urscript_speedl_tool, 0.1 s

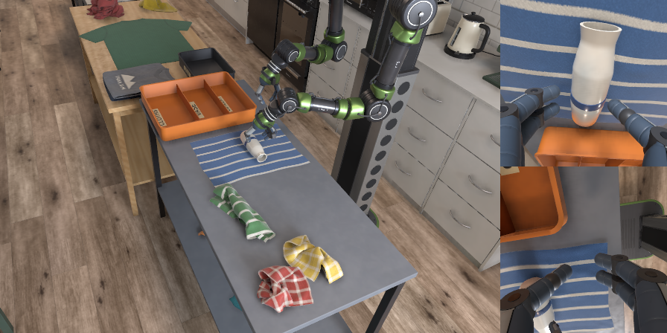R 129 950 1546, 0 100 0, 93 0 37, 27, tips 0 -23 146, 12 21 146, -12 22 146. L 84 1001 1340, -15 94 32, -90 0 -43, 57, tips 0 38 145, 12 -36 147, -12 -36 147. Base. Camera 1083, 4 65 76, 100 -5 0

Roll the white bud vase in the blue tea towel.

speedl(in_tool([-0.021, 0.019, 0.042, 0.00, 0.01, -0.05]), a=5) # right
rq_move(199) # right
set_thumb([0.000, 0.000, 0.000]) # right
set_index([0.000, 0.000, 0.000]) # right
set_middle([0.000, 0.000, 0.000]) # right
speedl(in_tool([0.054, -0.061, -0.044, -0.03, 0.20, -0.03]), a=5) # left
rq_move(153) # left
set_thumb([0.000, -0.028, 0.000]) # left
set_index([0.000, 0.023, 0.000]) # left
set_middle([0.000, 0.023, 0.000]) # left
set_base([0.000, 0.000, 0.00])
